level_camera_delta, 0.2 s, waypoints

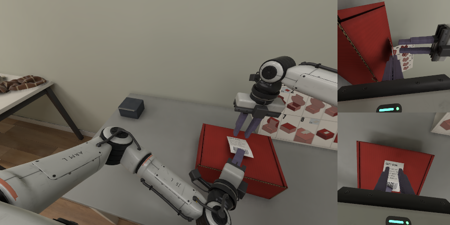R 284 414 340, 0 100 0, 97 0 -25, 30. L 256 434 264, 61 20 77, 7 -98 20, 0. Base. Head 18 42. Camera 591, 0 67 74, 100 0 0

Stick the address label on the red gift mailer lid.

R500519500500501500500 L499513495500500500499 B501500501 E497501
